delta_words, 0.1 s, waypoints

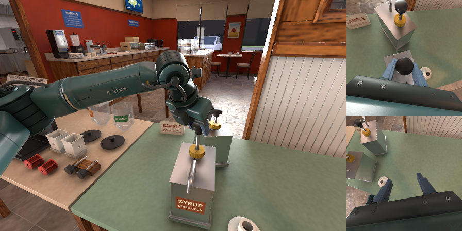R 409 184 206, -6 80 59, 99 0 11, 65. L 75 233 388, 37 85 37, 72 -1 -69, 40. Base. Head 11 26. Camera 496, 0 44 90, 100 0 0

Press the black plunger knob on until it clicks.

R right 0 L down 15 tipaway 1 ccw 1 tipright 1 close 9 B500500500 E499500
